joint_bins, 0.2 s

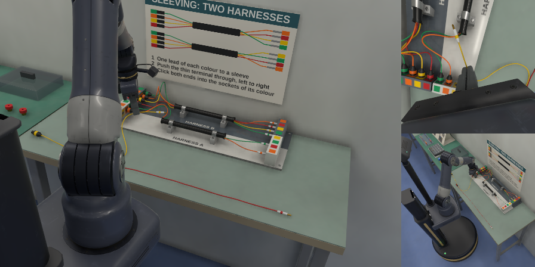R joints -29 38 89 -12 52 -90, 479 194 74, 11 -12 -99, -81 -59 -2, 1. Torso joints 456. Base. Camera -380 -430 691, 76 34 -55, 44 -89 6

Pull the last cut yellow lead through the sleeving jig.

126 131 125 146 131 130 1 128 128 128 128
